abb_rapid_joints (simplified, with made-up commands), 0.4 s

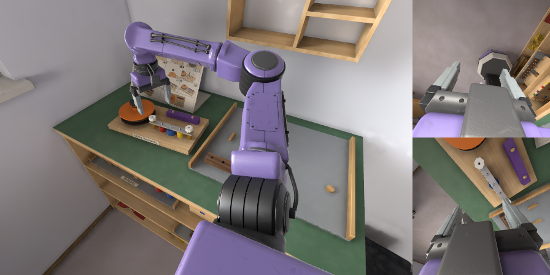R joints 160 71 24 85 -35 -114 69, 469 -528 1000, 1 0 -100, -48 -88 0, 94. L joints 165 -12 -11 120 35 -58 -5, 428 276 949, 0 0 -100, 0 -100 0, 94. Torso joints 672. Base. Head -67 44. Camera 82 -76 1392, 28 -66 -70, -92 -39 0
T_ROB_R: MoveAbsJ [159.5,70.8,23.9,84.9,-34.7,-114.1,69.3], v10, fine, tool0;
T_ROB_R: g_MoveTo 94.0;
T_ROB_L: MoveAbsJ [165.3,-12.3,-10.9,119.8,34.7,-57.6,-5.2], v10, fine, tool0;
T_ROB_L: g_MoveTo 94.0;
Set_torso [671.8];
Set_base [0.0,0.0,0.0];
Set_head [-67.0,44.2];

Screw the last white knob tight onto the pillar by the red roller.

T_ROB_R: MoveAbsJ [161.0,73.5,28.3,87.1,-32.2,-122.7,76.3], v80, fine, tool0;
T_ROB_L: MoveAbsJ [165.2,-12.3,-10.9,119.8,34.7,-57.5,-5.2], v10, fine, tool0;
Set_head [-66.8,44.2];
